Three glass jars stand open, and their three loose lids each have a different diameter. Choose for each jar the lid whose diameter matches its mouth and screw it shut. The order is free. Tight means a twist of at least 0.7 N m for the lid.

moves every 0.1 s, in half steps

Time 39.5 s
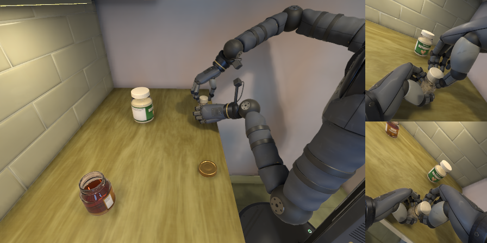C535 R523588419500600500400500492033t515522624i521569625m504569625r487563622l473565609e613517462 L523602419478552583597500525037t516480625i521429626m504428626r488432622l472434609e569609312

R498504500500576500500t502510498i499494499m500497499e481544490 Lt500491499
R498504500500596500500 Lt499492499i500504499m500504499
R498504500500608500500 Lt499493499
R496502499502612500500
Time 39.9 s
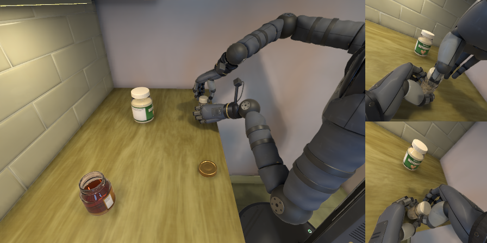C535 R523588420500600499413500550033t515522624i521570625m504569625r487563622l473565609e607523457 L523602419478552583597500525037t516481625i522429626m504428626r488432622l472434609e569609312

R496502499502612500500e438562429 Le500500498
R498504500502612500500e445590425
R502504501500588498500t501505500i500497500m500499500 Lt499492499
R504502499500546498500t500499500i500501500m500501500 Lt499491499i499505499
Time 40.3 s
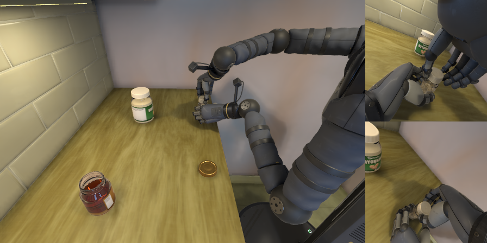C535 R522588420499600500471500596033t515522624i521570625m504569625r487563622l473565609e595535443 L523602419478552583597500525037t516480625i521429626m504428626r488432622l472434609e569609312

Rt500498500i500502500m500502500r500502500l500502500 Lt499491498
R500502500500498498500t500497500i500503500m500503500r500504500l500504500
R500502500500466498500t500496500i500504500m500504500r500505500l500505500
R500500502500424500500t500492500i500509500m500510500r500511500l500514500 Lt500489498i500506499m500505499
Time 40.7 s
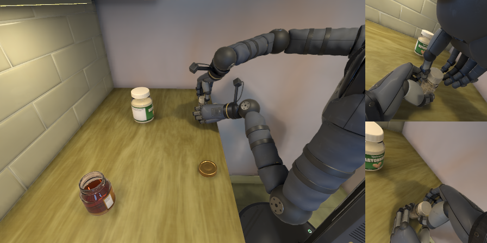C535 R522588419500600500467500595039t515518624i521573626m504573625r487567622l473569609e596535443 L523602419479552583597500525037t516481625i521429626m504428626r488432622l472434609e569609312

R503498503500398500500t500494500r500512500l500514500 Lt500484497i500508498m500506498r500502500
R505498503500390500500r500512500l500511500e566484579 Lt500482497i500509498m500507498
R502500501500390500500
R500500500500392500500
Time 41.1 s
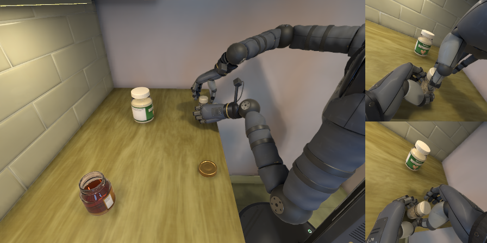C535 R523589420501600501407500536053t515513624i521581626m504581625r487581622l473583609e608533458 L523602419478552583597500525036t516480625i522430625m504429626r487432622l472434609e569609312

R500500500498398500500e547492540 Lt500484497m501506499
R500498502498410500500 Lt500486498i499507499e502500500
R500498502498420500500 Lt500488498i499506499m500505499
R500500500498424500500 Lt500489498
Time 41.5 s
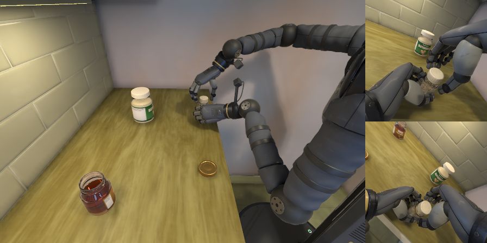C535 R523589419501600501402501479054t515512624i521581626m504581625r487581622l473583610e616533465 L523602419478552583597500525036t516480625i521430626m504428626r488432622l472434609e569609312

R499496502498424500500 L500502500t499490498i500505499m500504499l500501500
R500500502500422500500 Lt499493499i500504499
R500500500500418500500
R500500500500412500500 Lt499491499
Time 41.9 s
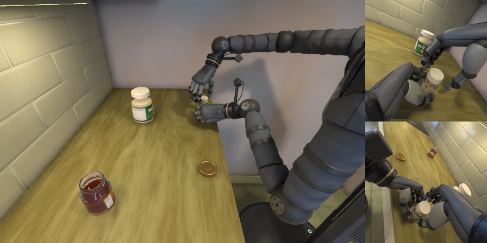C535 R523588420501600500435501424054t515512624i521581626m504581625r487581622l473583610e613539462 L523602419478552583597500525037t516481625i521430626m504429626r488432622l472435609e570609312

R500502500500406500500 Lt500489498i499505499m500505499
R500502500500404500500 Lt500488498
R500500500500410502500e425478421
R500498500500442502500
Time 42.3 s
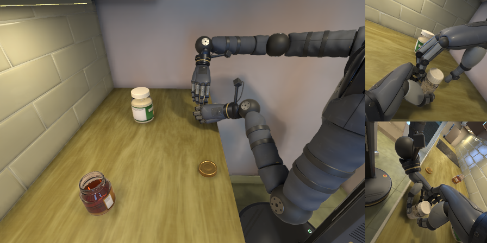C535 R523588420500600500495500400054t515512624i521581626m504581625r487581622l473583610e600539448 L523602419478552583597500525037t516481625i521430626m504429626r488433622l472435609e570609312

hold
hold
hold
R500502500500500500500
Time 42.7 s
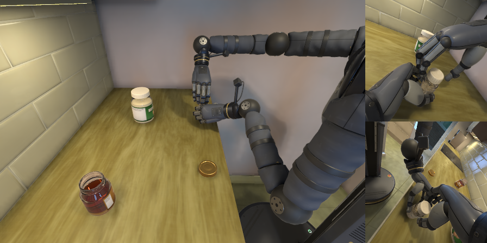C535 R523588420500600500499500400054t515512624i521581626m504581625r487581622l473583610e597538445 L523602419478552583597500525037t516481625i521430626m504429626r488433622l472435609e569609312

Lt499489498
hold
hold
hold
